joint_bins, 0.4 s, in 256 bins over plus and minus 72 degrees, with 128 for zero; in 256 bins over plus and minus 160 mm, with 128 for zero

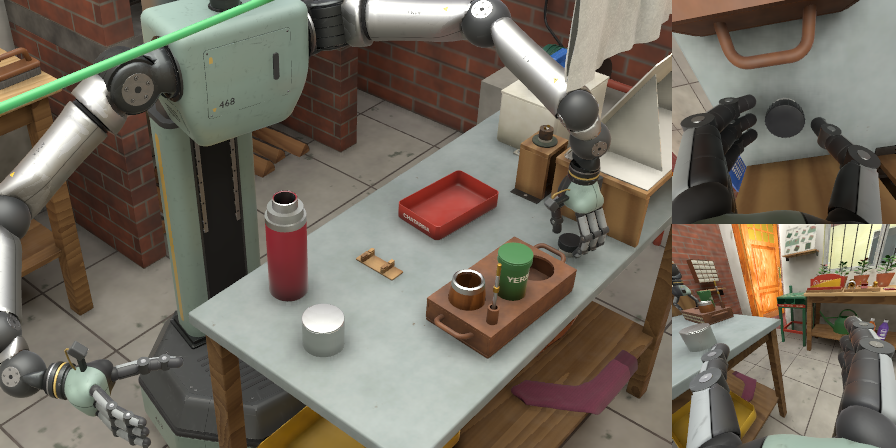R joints 4 58 2 73 -39 48 129, 613 -464 101, 73 68 1, 68 -73 -1, 126, tips 0 -76 145, 23 75 146, 0 74 147, -23 75 146. L joints 105 37 -132 54 -69 29 106, 648 447 41, 0 0 -100, -100 5 0, 64, tips 0 41 145, 23 -40 147, 0 -40 146, -23 -40 147. Torso joints 624. Base. Camera 1588 -788 1171, -66 45 -60, 57 82 0

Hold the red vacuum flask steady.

128 128 128 128 128 128 128 255 128 128 128 128 128 128 128 128 128 128 128 128 127 128 128 128 129 128 128 101 128 123 128 128 133 128 128 133 128 128 133 128 128 128 128 128
